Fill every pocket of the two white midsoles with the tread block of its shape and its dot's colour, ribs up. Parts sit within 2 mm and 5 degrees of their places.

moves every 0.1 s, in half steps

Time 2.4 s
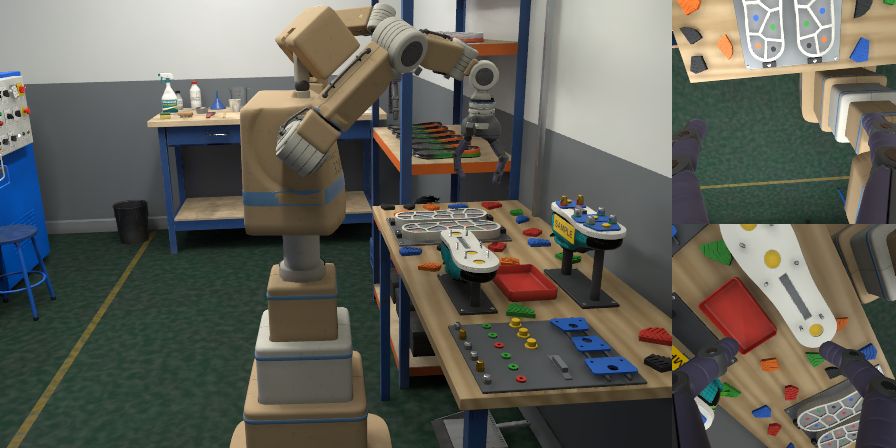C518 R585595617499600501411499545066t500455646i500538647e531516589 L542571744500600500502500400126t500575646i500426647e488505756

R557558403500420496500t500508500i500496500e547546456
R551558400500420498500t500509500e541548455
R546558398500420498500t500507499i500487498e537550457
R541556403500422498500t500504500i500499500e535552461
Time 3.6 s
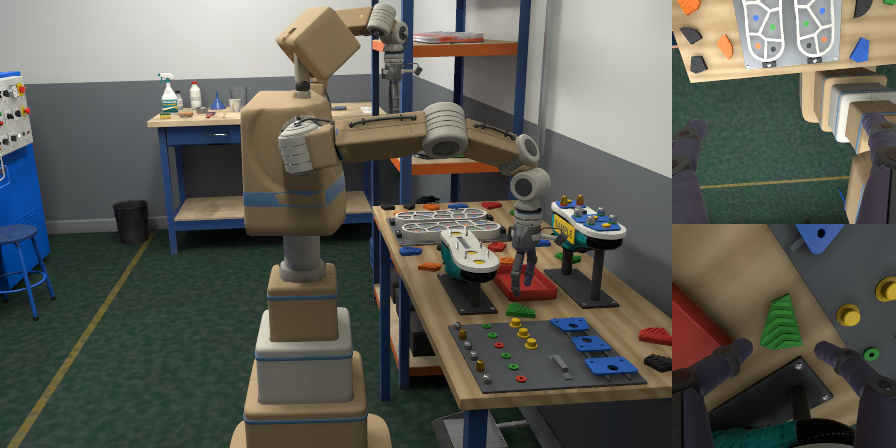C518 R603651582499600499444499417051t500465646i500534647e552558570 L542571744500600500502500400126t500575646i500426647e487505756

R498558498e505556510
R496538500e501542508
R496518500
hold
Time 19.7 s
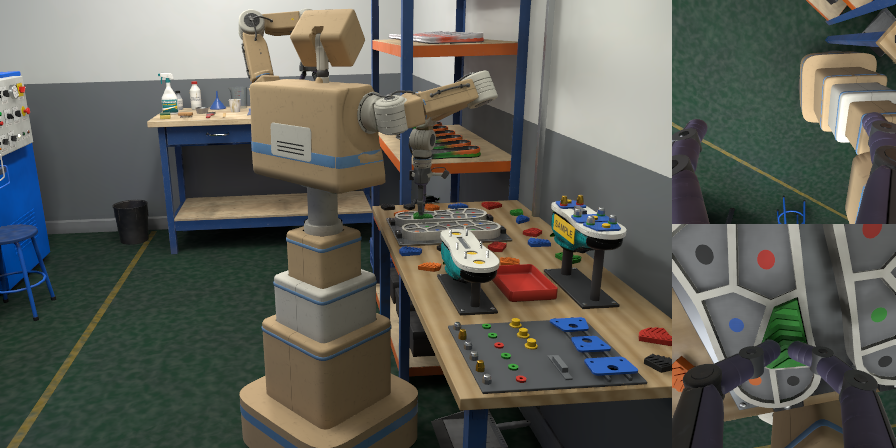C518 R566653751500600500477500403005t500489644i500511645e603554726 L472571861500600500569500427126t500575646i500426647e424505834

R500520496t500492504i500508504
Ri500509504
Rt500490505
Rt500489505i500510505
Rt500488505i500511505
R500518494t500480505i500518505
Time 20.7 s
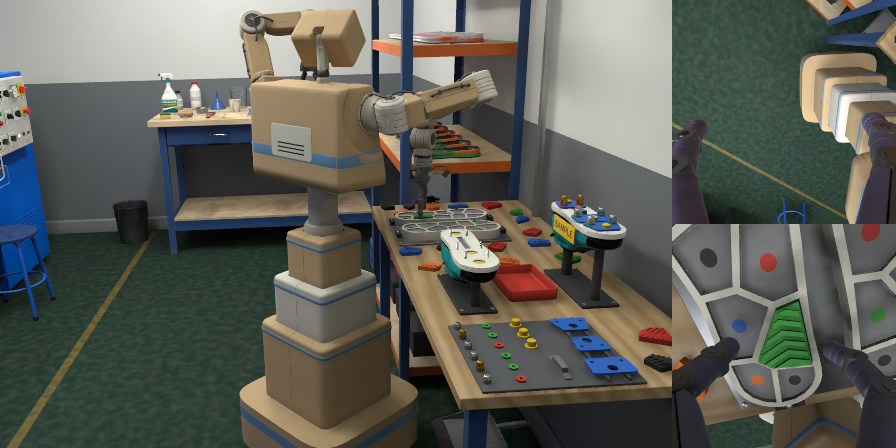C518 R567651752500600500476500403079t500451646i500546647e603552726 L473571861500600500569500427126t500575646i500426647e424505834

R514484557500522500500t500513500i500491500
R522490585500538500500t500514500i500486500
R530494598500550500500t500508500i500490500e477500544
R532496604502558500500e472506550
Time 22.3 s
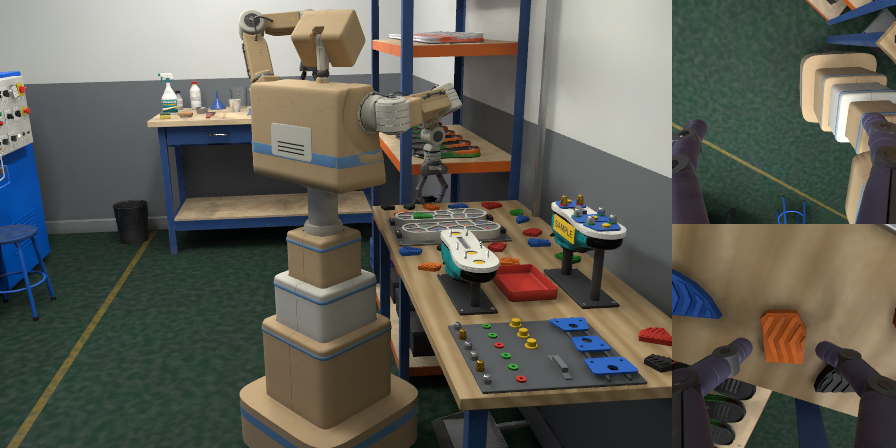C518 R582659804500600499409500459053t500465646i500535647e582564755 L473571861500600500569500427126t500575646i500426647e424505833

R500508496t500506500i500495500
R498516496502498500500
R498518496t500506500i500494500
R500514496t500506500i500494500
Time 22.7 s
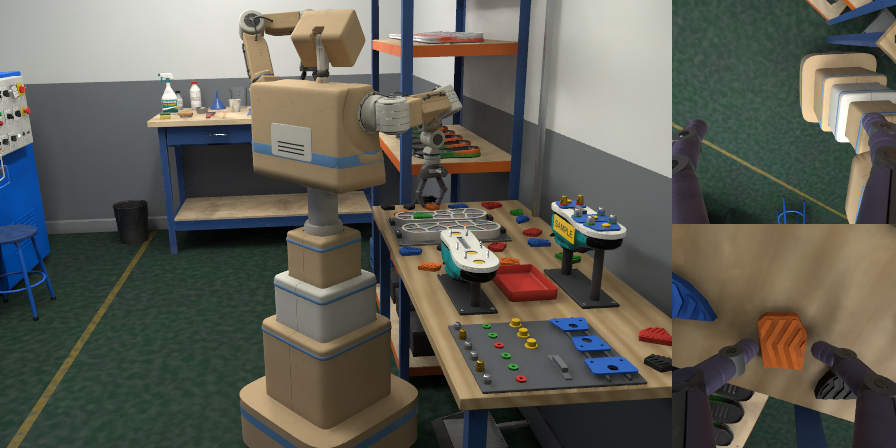C518 R581662804500600500409500458043t500471646i500530647e582566755 L473571861500600500569500427126t500575646i500426647e424505833

R500506496t500506500i500494500
R500500496t500501500i500494500
Rt500503499i500496499
Rt500507498i500491497
Rt500511497i500487496
Ri500486496
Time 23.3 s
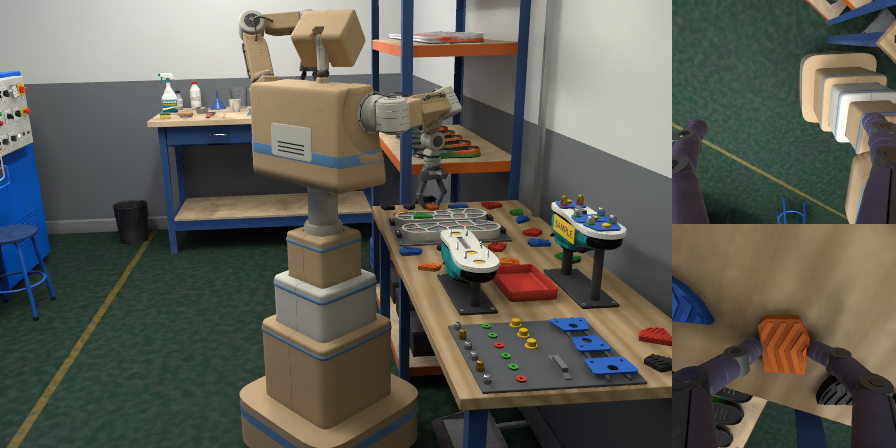C518 R581663804500600500409500458035t500475646i500526647e582567755 L473571861500600500569500427126t500575646i500426647e424505833

R500494496t500510497i500486496
R501476492
R507458483
R525454456500504500500
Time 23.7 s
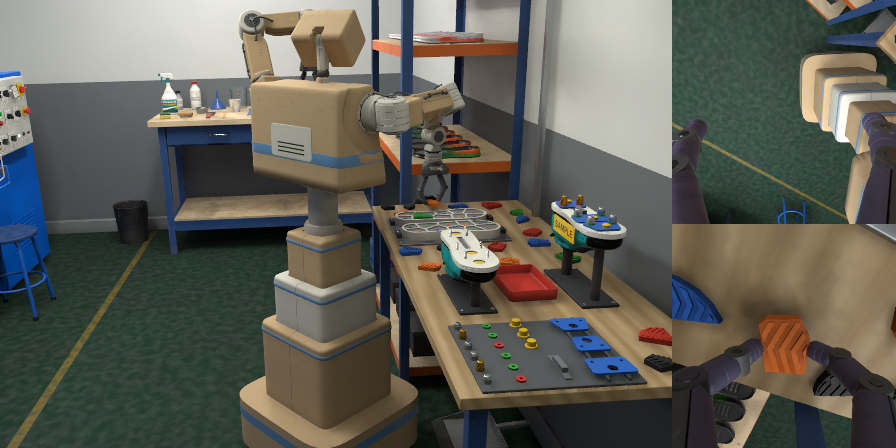C518 R583657801500600500409500458035t500475646i500526647e584564753 L473571861500600500569500427126t500575646i500426647e424505833

R544456424498506500500
R557466403500510500500
R560476391500514502500
R553482386498514502500e558480397
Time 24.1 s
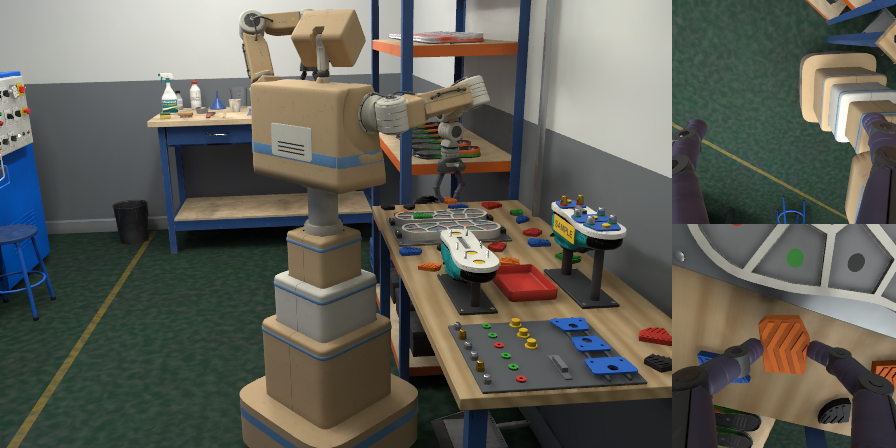C518 R595651780500600501406500466035t500475646i500526647e600557735 L473571860500600500569500427126t500575646i500426647e424505833

R541486383498514500500e546480396
R529488375498514500500e540490389
R514492373498514500500e530496387
R500496374498514500500e518496390
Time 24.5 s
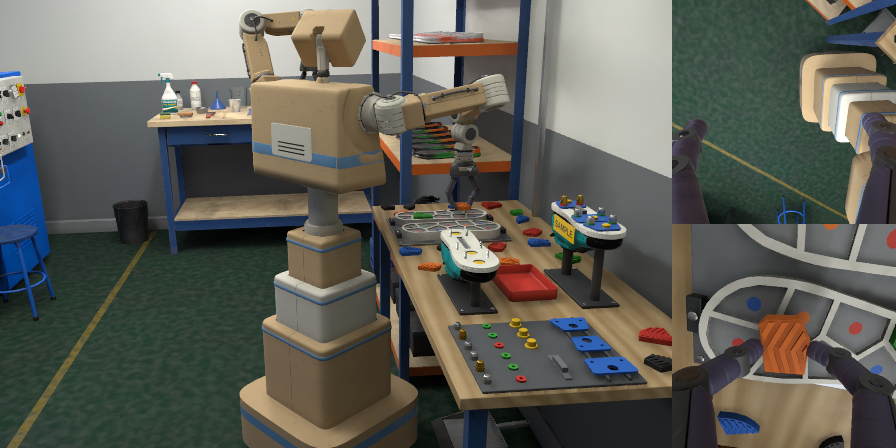C518 R601649754500600500403501476035t500475646i500526647e609554710 L473571860500600500569500427126t500575646i500426647e424505834

R493498380498512500500
R490502398498508502500
R490506419498506502500
R494514448
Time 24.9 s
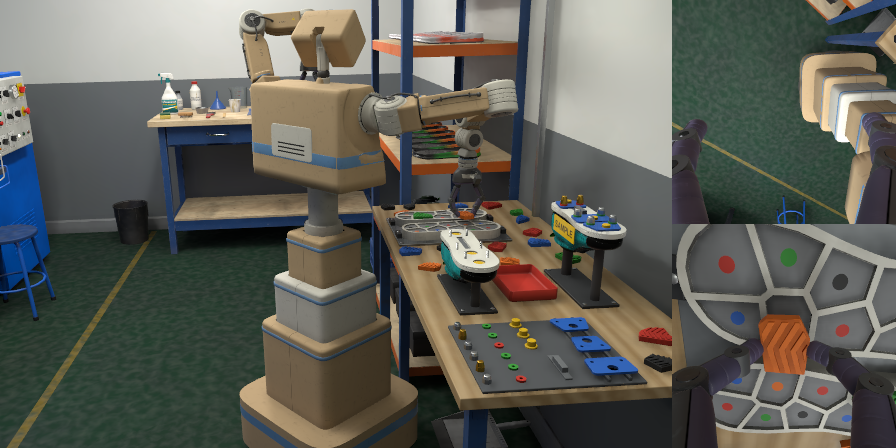C518 R599651733500600500402500482035t500475646i500526647e609556688 L473571860500600500569500427126t500575646i500426647e424505833

R496520474
R497512490
hold
hold
hold
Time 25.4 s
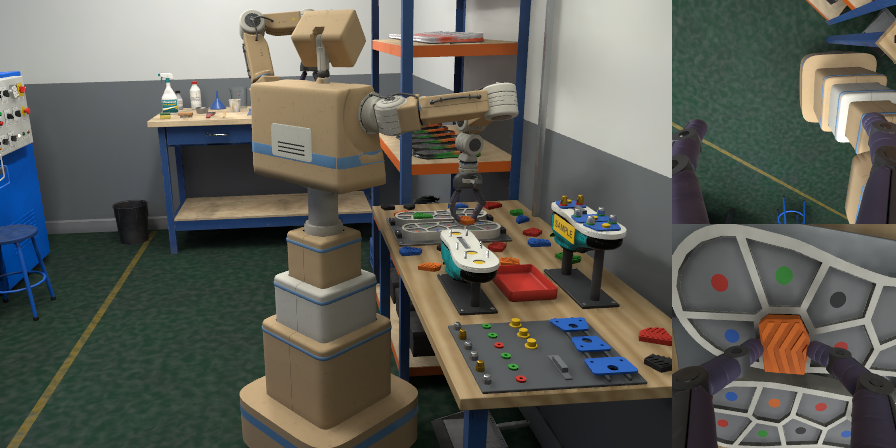C518 R599653731500600500402499482035t500475646i500526647e609558686 L473571860500600500569500427126t500575646i500426647e424505833

hold
R498498500
R498498502
hold
hold
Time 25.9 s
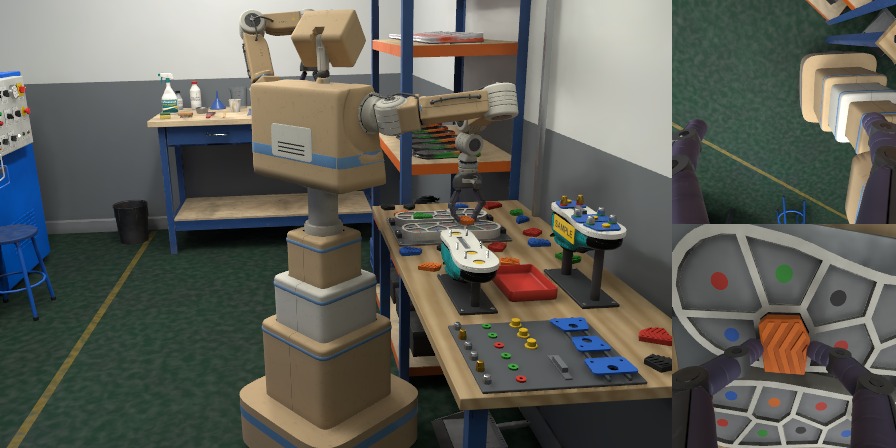C518 R599653732500600500402499482035t500475646i500526647e609558686 L473571860500600500569500427126t500575646i500426647e424505833

hold
R498502498502498500500
R498506498
R498506498
R498500500502500498500
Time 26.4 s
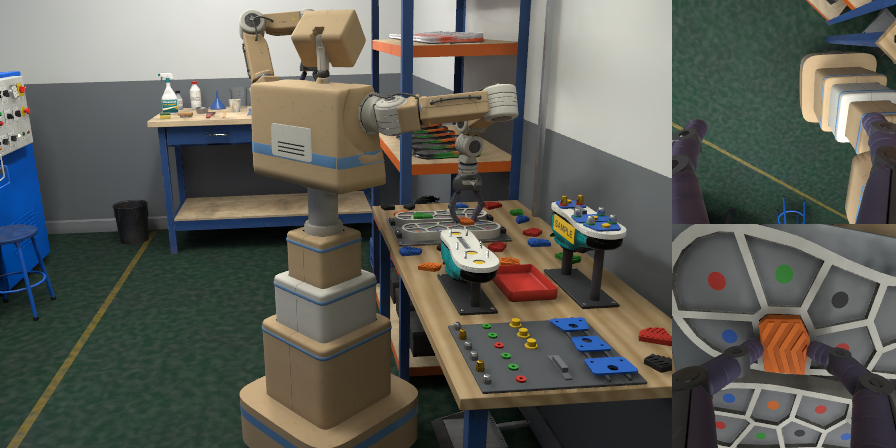C518 R599655732499600500402499481035t500475646i500526647e609559686 L473571860500600500569500427126t500575646i500426647e424505833

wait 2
Rt500507498i500489497
Rt500502499i500496499
Rt500499500i500501500
Rt500497500i500503500
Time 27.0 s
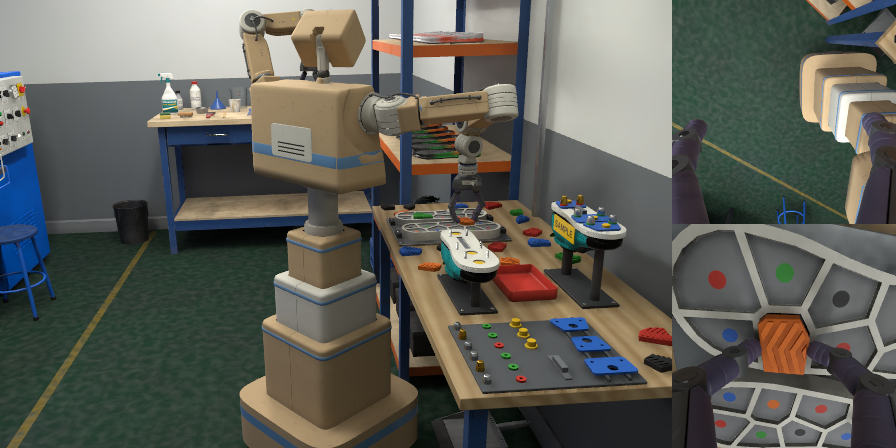C518 R599654732500600501402500481037t500473646i500527647e609559686 L473571860500600500569500427126t500575646i500426647e424505834

Rt500497500i500504500
Rt500498500
Ri500501500
Rt500499500
R498496498
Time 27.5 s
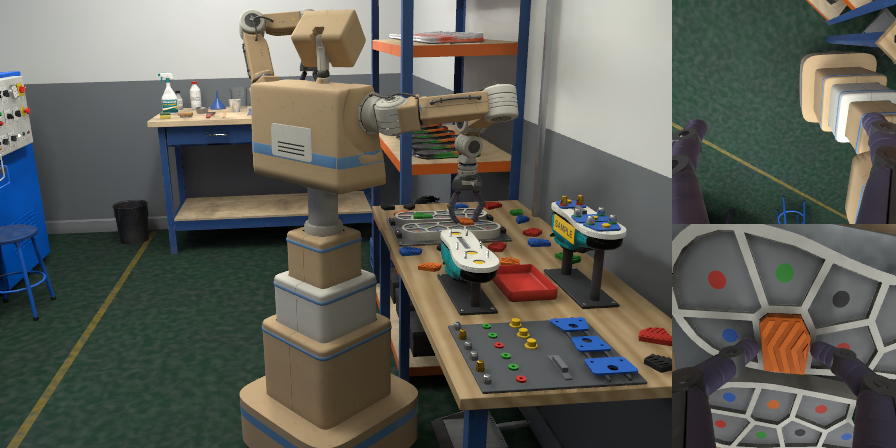C518 R599655732500600501402500481043t500471646i500530647e609559686 L473571860500600500569500427126t500575646i500426647e424505833

R498488498
R498482498
R498480500498500500500
R498484500
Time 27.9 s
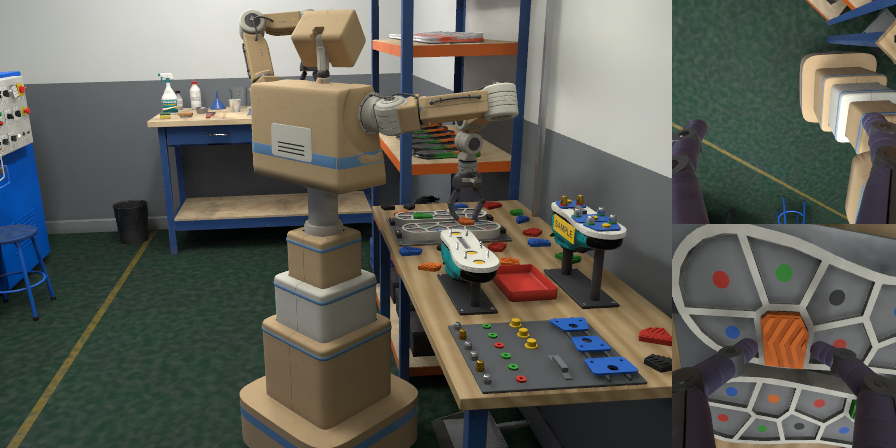C518 R599652732500600501402500481044t500470646i500530647e609558685 L473571860500600500569500427126t500575646i500426647e424505833

R500490500
hold
R498496498
hold
Rt500506500i500494500
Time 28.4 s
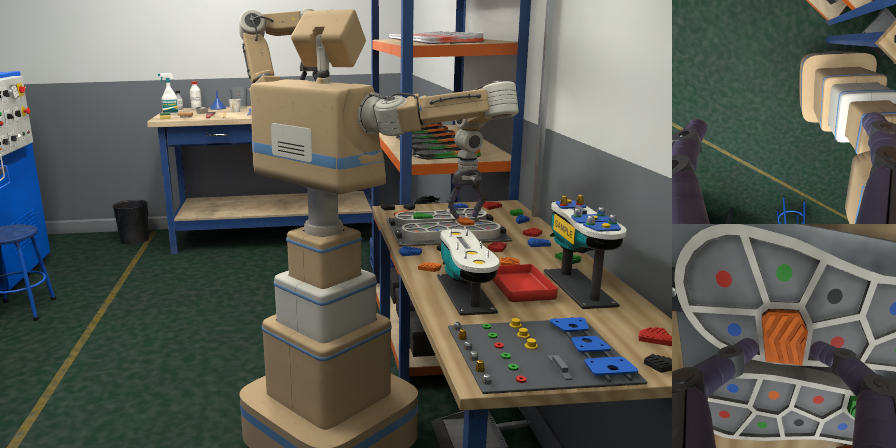C518 R599651732500600500402500481044t500470646i500530647e609557685 L473571860500600500569500427126t500575646i500426647e424505833

Rt500512500i500488500
R498496498t500512500i500488500
Rt500505500i500495500
Rt500509497i500487496
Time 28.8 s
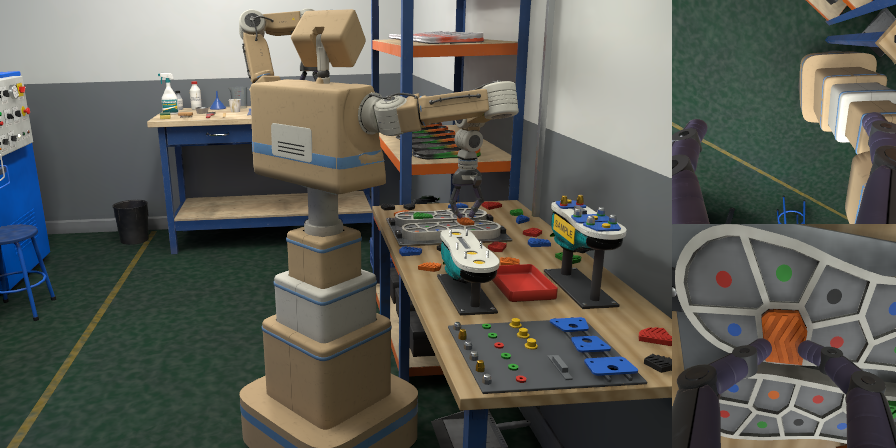C518 R599650732500600500402500481021t500482646i500519647e609557685 L473571860500600500569500427126t500575646i500426647e424505833

Rt500503500i500495500
Rt500509497i500487495
R498498498t500499501i500501501
R498500498t500506498i500491497
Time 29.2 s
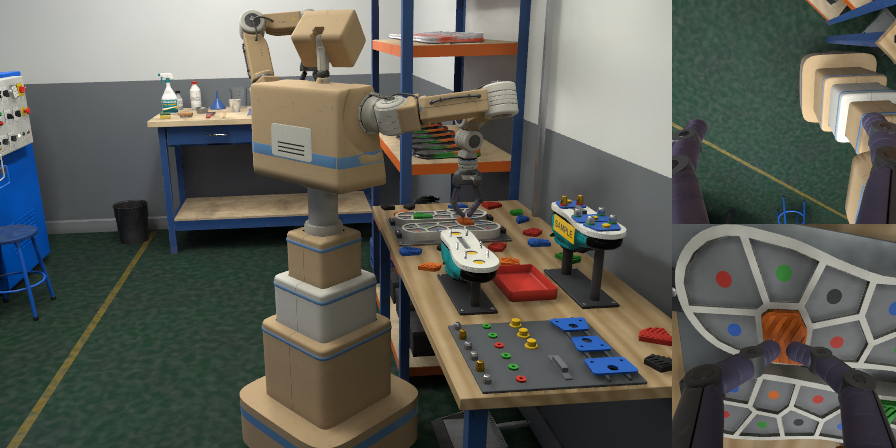C518 R599651731500600500402500481004t500489644i500509644e609557685 L473571860500600500569500427126t500575646i500426647e424505833

Rt500496502i500505503
R498502498
R498506498
R498512498
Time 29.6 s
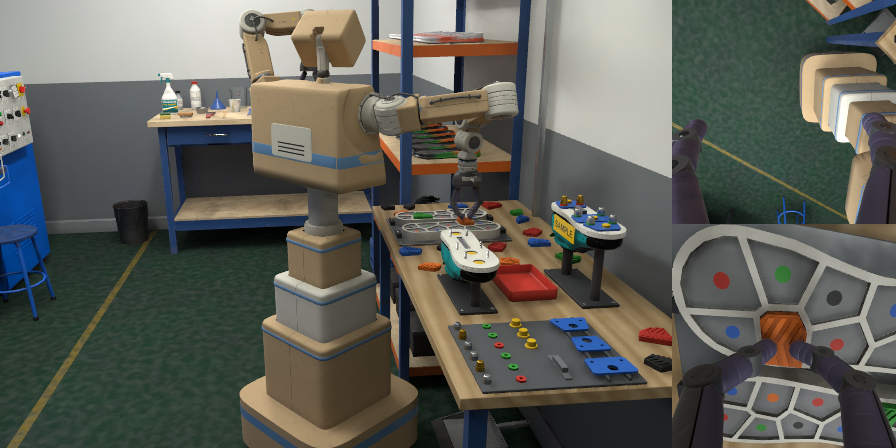C518 R599651731500600500402500481010t500486646i500512646e609558685 L473571860500600500569500427126t500575646i500426647e424505833

R500512496
R500514496i500502501
R498514500500500502500
R496516504
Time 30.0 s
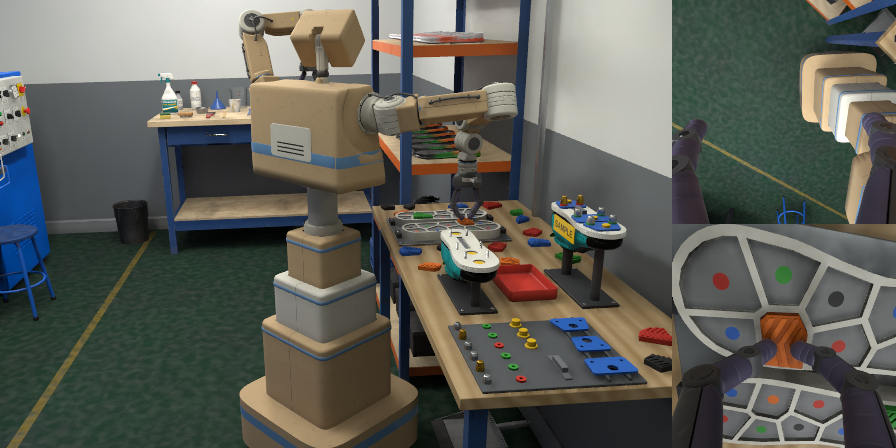C518 R599652731501600501402501481011t500486645i500513645e609558685 L473571860500600500569500427126t500575646i500426647e424505834

R496518502
R498520498t500500501i500498500
Rt500503499i500493498
R498520496t500507498i500488496
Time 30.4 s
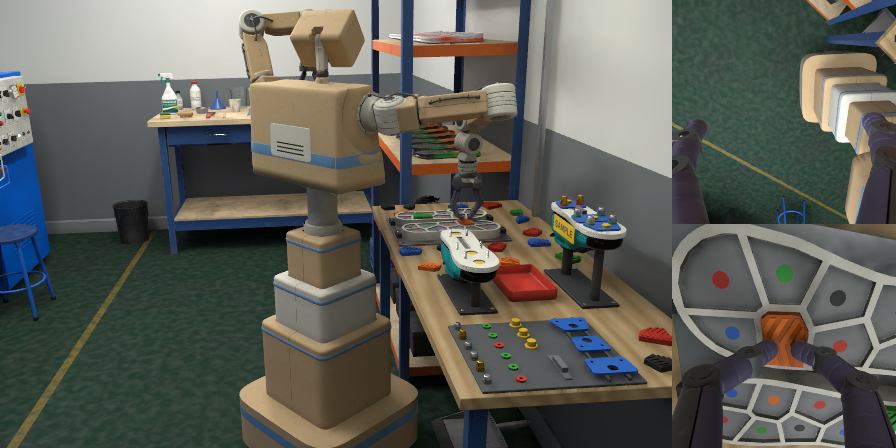C518 R599653732501600501402501481010t500487645i500513645e609558686 L473571860500600500569500427126t500575646i500426647e425505834

R496520496t500510497i500484494
hold
R488514497t500487504i500517504
R488502497t500470504i500529504
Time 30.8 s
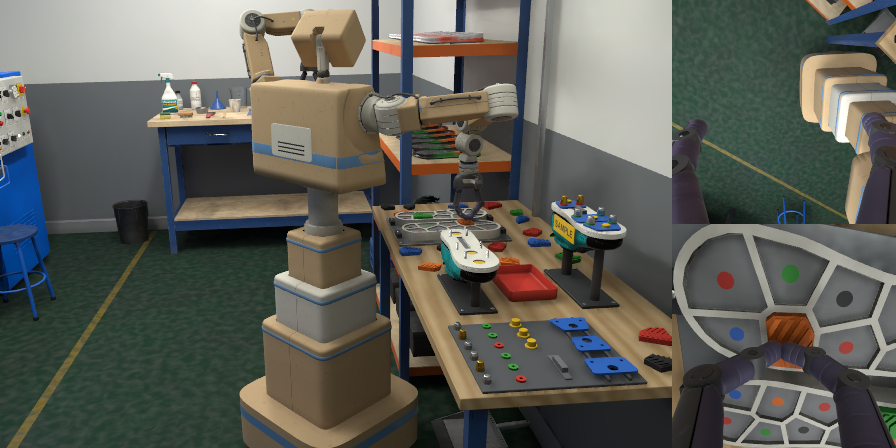C518 R600653732501600501402501482000t500490642i500506643e609559686 L473571860500600500569500427126t500575646i500426647e424505834

R494488496t500464504i500530504
R518480495500504502500t500465502i500528503
R540478493500512502500t500494500i500516501
R573484490500534500500t500507500i500504500e497490482
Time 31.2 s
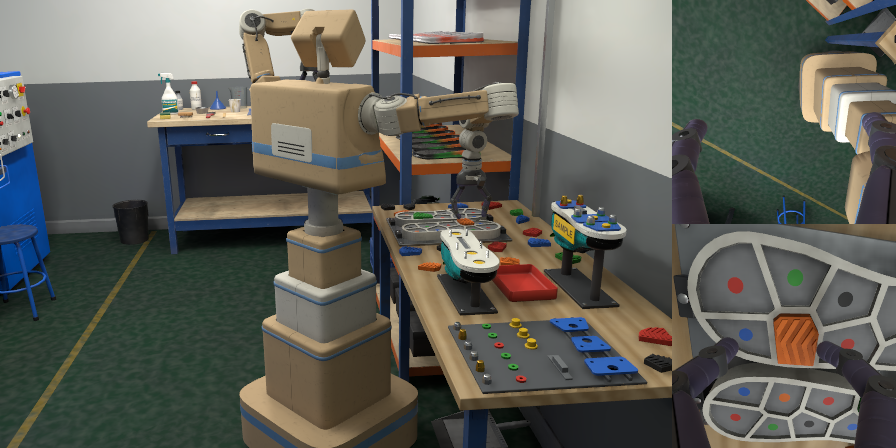C518 R603650731499600500401500485068t500454646i500538647e609557683 L473571860500600500569500427126t500575646i500426647e424505833

R601490486500558500500t500510500i500498500e497494490
R619494483500574500500t500506500e500498504
R625496484500582498500e505508518
R623502485500582498500e509512533
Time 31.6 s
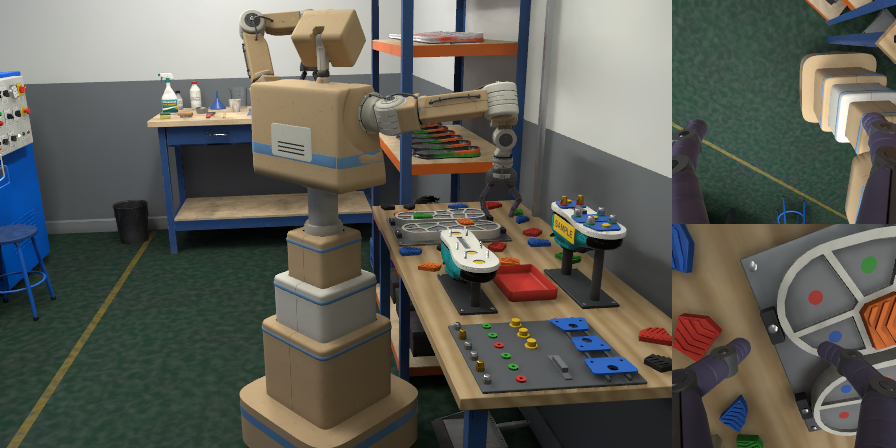C518 R628649728499600501406499535056t500464646i500536647e609557683 L473571860500600500569500428126t500575646i500426647e424505834

R617508485498578498500e510512555
R597520487498560496500
R571528491500538496500
R538534495500518496500
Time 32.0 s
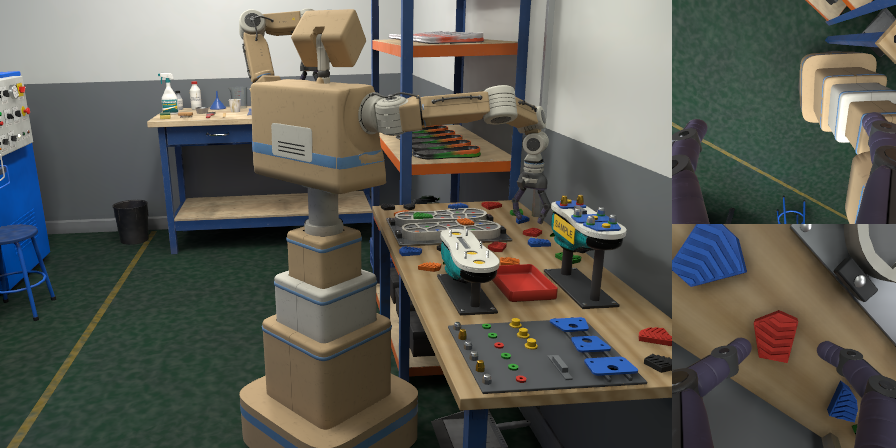C518 R649654726499600501431499573055t500464646i500536647e611562694 L473571860500600500569500427126t500575646i500426647e424505833

R512534499
R500520500
hold
hold
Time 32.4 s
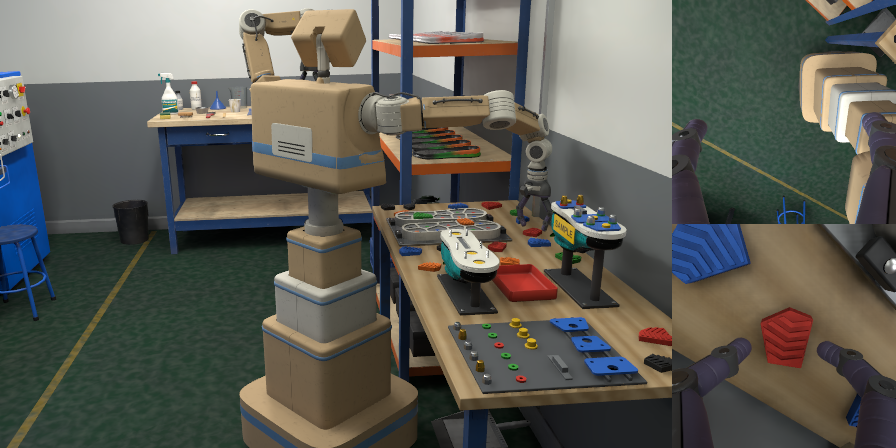C518 R651659725500600500433500574055t500464646i500536647e611565696 L473571860500600500569500427126t500575646i500426647e424505833

hold
hold
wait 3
R494506500500502500500t500505500i500495500
R494516500
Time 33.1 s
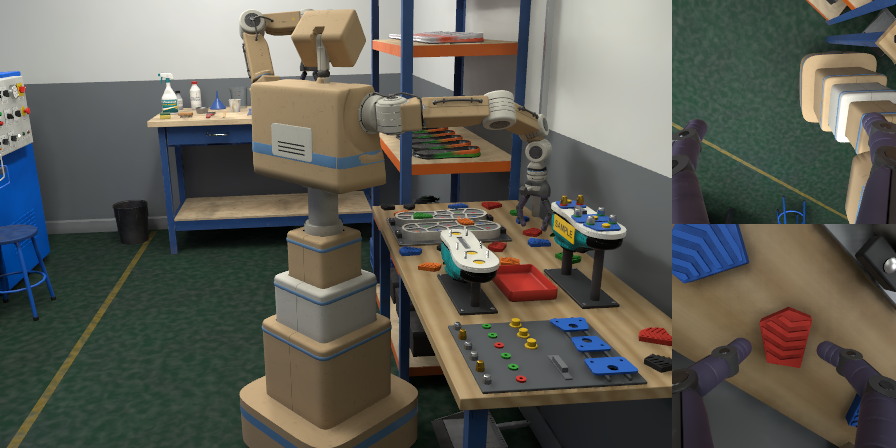C518 R651659726501600500433500575053t500465646i500535647e611565696 L473571860500600500569500427126t500575646i500426647e424505834

R496518500t500505500i500495500
R496514498t500505500i500494500
Rt500505500i500494500
Rt500505500i500494500
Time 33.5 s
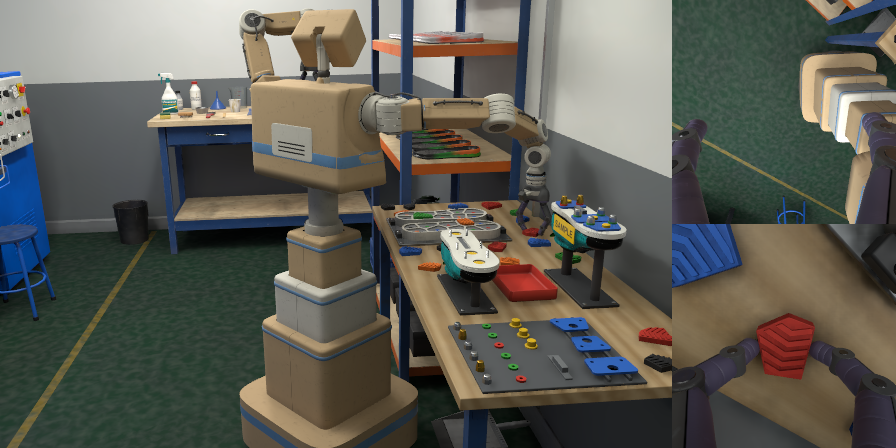C518 R651663726500600500434500575040t500472646i500529647e611567697 L473571860500600500569500427126t500575646i500426647e424505834

R498498498t500502499i500497499
Rt500505499i500492498
Rt500508498i500487496
Rt500509498i500486496
Rt500509497i500485496
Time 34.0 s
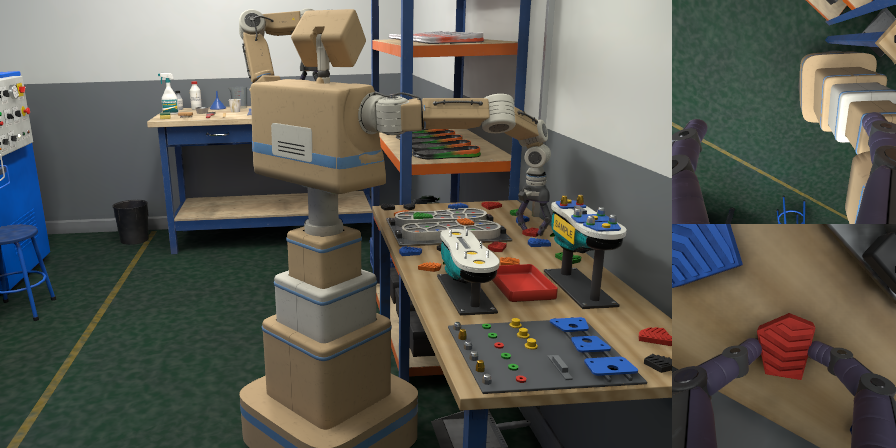C518 R651663726501600500434500575037t500474646i500527646e611567697 L473571860500600500569500427126t500575646i500426647e424505834

hold
hold
Rt500509498
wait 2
R494476498
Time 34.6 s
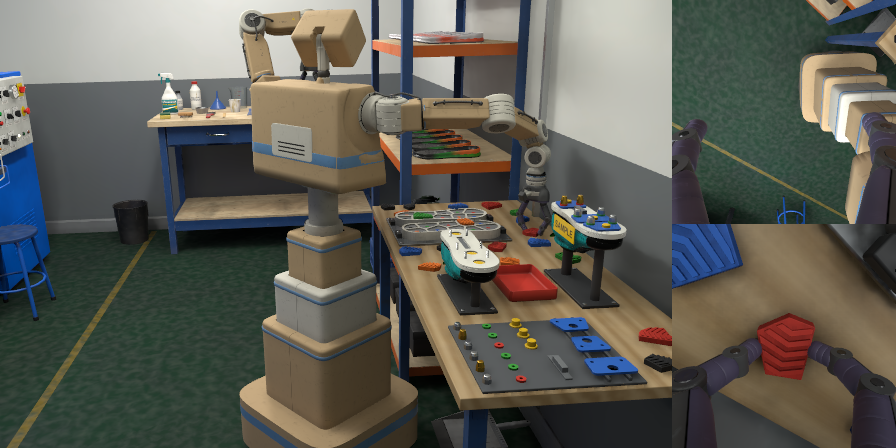C518 R651662725500600500434500575037t500474646i500527646e611567697 L473571860500600500569500427126t500575646i500426647e424505834

R486456495500502500500
R457452487500506500500
R426456480500510502500
R406464473502516502500
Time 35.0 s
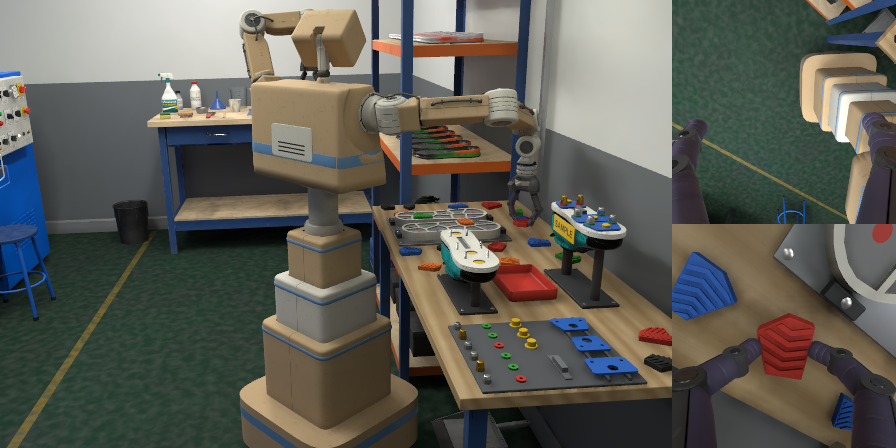C518 R640653722501600500438500578037t500474646i500527646e610562685 L473571860500600500569500427126t500575646i500426647e424505833

R390474472500522502500
R382480481500526502500e481496435
R379484493500526502500e485496461
R380488509500526502500
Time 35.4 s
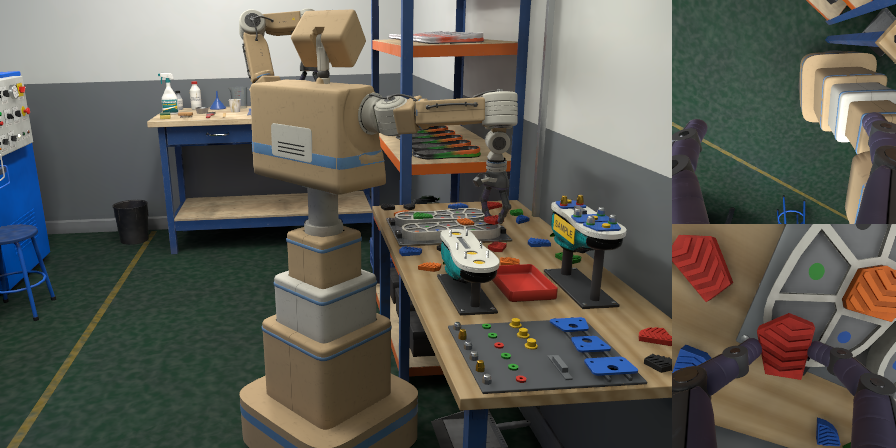C518 R615650719501600501454500589037t500474646i500527646e606561671 L473571860500600500569500427126t500575646i500426647e424505833

R381492523500526502500
R390496534500524504500
R399500540500520504500
R413504537498514504500
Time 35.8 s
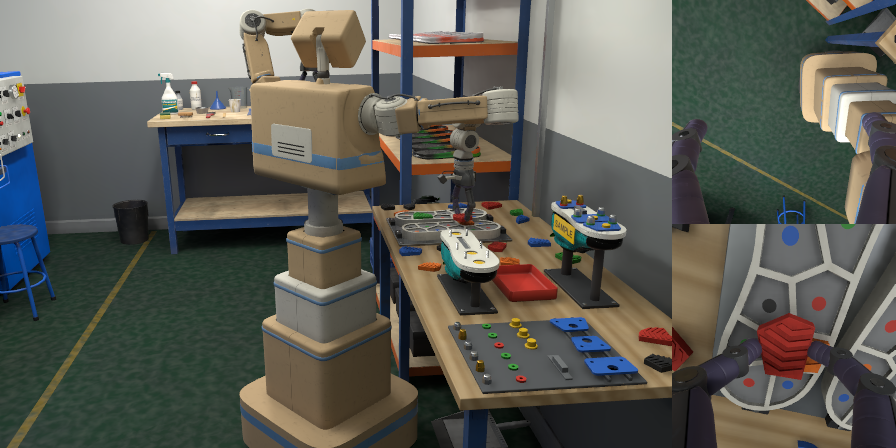C518 R593649726501600501468500595037t500474646i500527646e608560678 L473571860500600500569500427126t500575646i500426647e424505833

R432506531500508502500
R455514519500504502500
R477520508
R490514501
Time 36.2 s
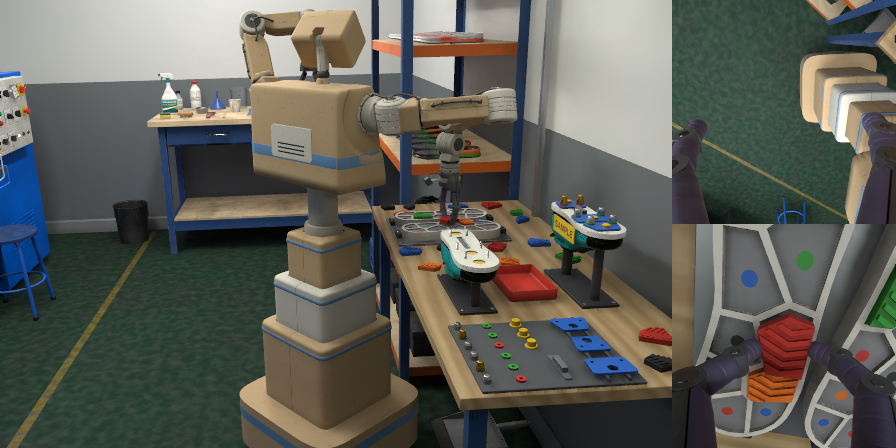C518 R585653730501600500471500596037t500474646i500527646e610562689 L473571860500600500569500427126t500575646i500426647e424505833

hold
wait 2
R498498500
R498500500502500498500
R498504500
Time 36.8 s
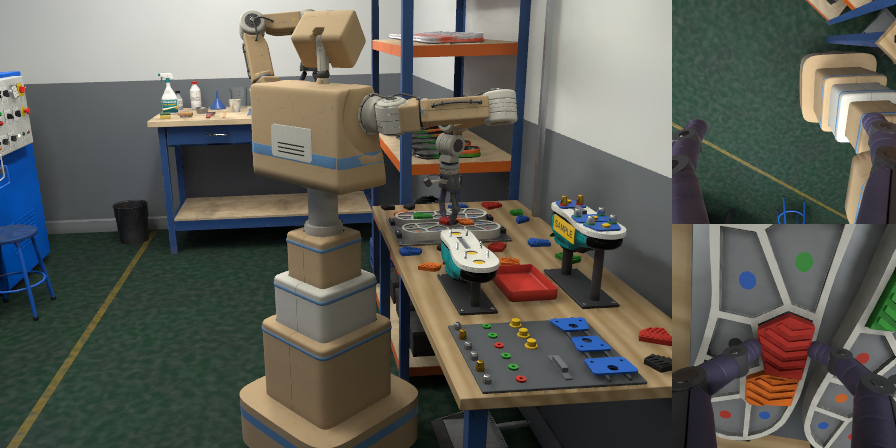C518 R585653730501600501471499596037t500474646i500527646e610562690 L473571860500600500569500427126t500575646i500426647e424505833

R498506498
hold
hold
hold
Rt500505499i500493499
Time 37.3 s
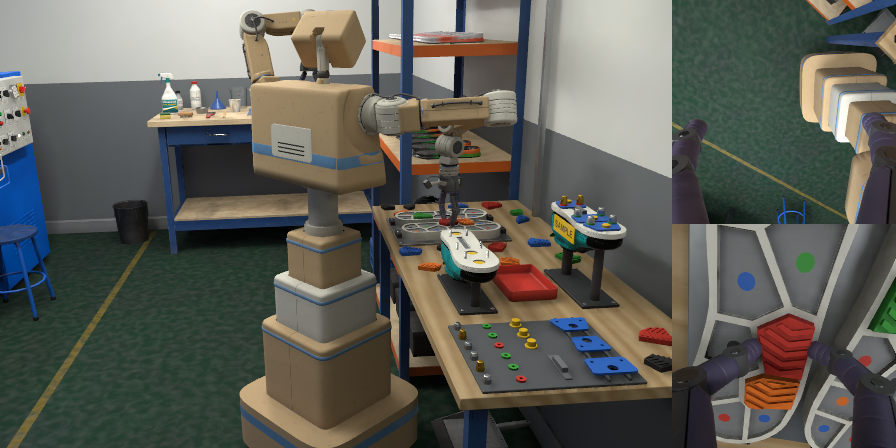C518 R585655730501600501471499596037t500474646i500527647e610563690 L473571860500600500569500427126t500575646i500426647e424505833

Rt500501500i500499500
Rt500498500i500502500
Rt500497500i500503500
hold
hold
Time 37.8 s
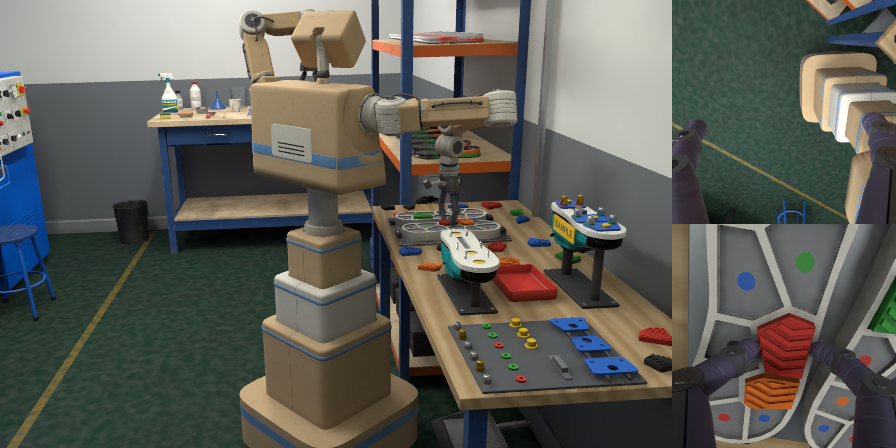C518 R585654730501600501471499596044t500470646i500530647e610563690 L473571860500600500569500427126t500575646i500426647e424505833

Rt500499500
Rt500499500
R498492500
R498484500e500482502
R498480498498500502500e498482502
R498482498
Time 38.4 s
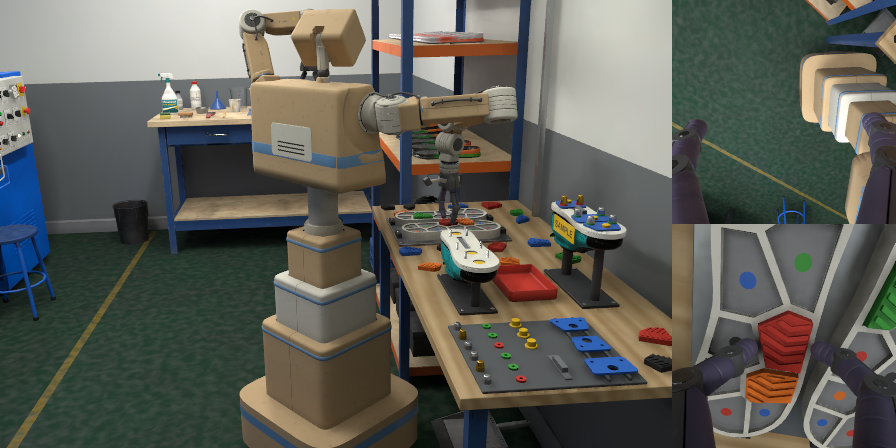C518 R585652730501600501471500596044t500469646i500531647e610561690 L473571860500600500569500427126t500575646i500426647e424505834

R500488498
R500492500
hold
hold
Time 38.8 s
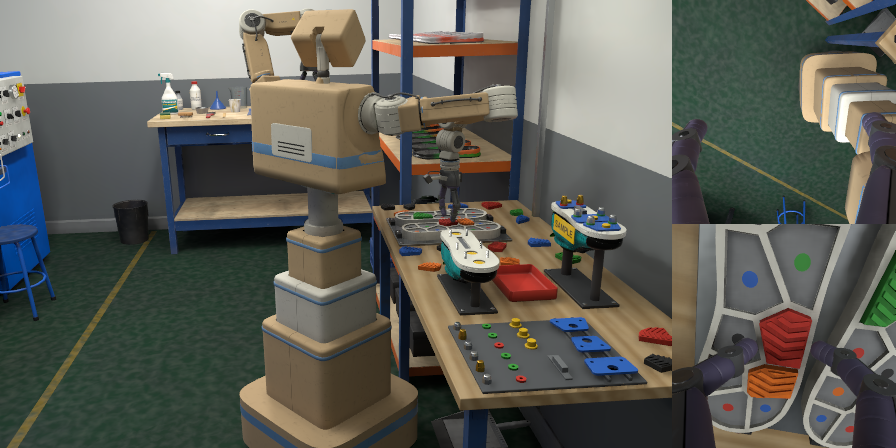C518 R585651730500600500471500596044t500469646i500531647e610560689 L473571860500600500569500427126t500575646i500426647e424505834

hold
Rt500512500i500487500
hold
R498496500t500513500i500487500
Rt500505499i500492498
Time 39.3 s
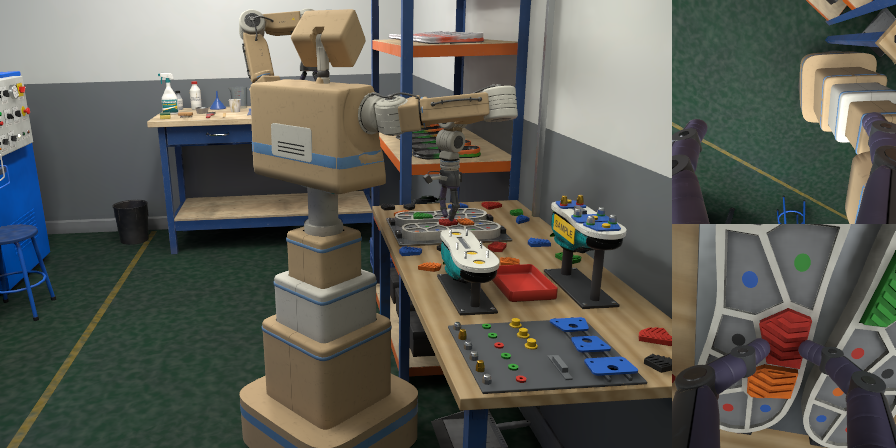C518 R585651730500600500471500596021t500481646i500519647e610560689 L473571860500600500569500427126t500575646i500426647e424505834

R500498500t500515494i500479491
R500500500t500506498i500492497
R498502500500500502500t500509497i500487495
R498502500t500493503i500509504
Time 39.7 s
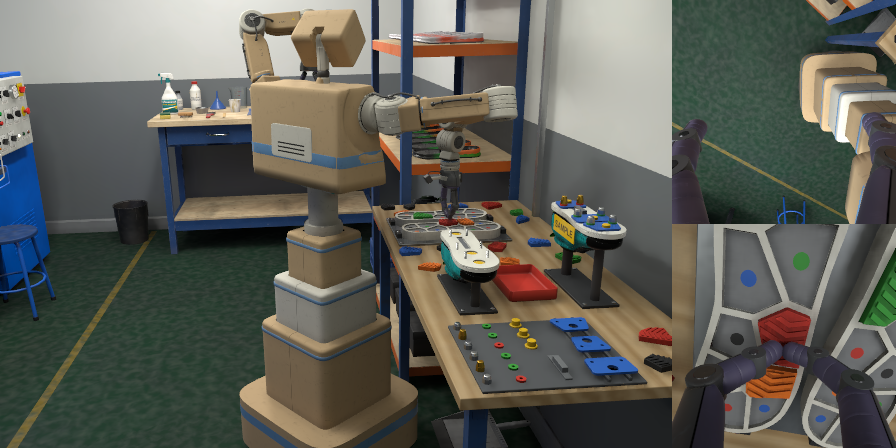C518 R585651731500600500471500596000t500491643i500506642e610560689 L473571860500600500569500427126t500575646i500426647e424505834

R498506498i500509504
R498512498
R502512500
R502512500t500498501i500505502
